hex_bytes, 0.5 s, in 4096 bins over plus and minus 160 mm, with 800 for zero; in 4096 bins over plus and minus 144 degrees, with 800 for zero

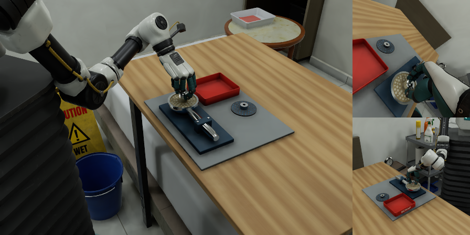R 11 606 950, -1 100 0, 73 0 -69, 25, tips 14 27 124, 24 67 126, 6 67 126, -10 40 66, -22 39 60. Base. Camera 696, -1 60 80, 100 2 0

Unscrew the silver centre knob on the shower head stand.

7FB7F8809807803782EAB80A8D47CB7F87EF7EF8007907DB8018017C08158007CA800800800
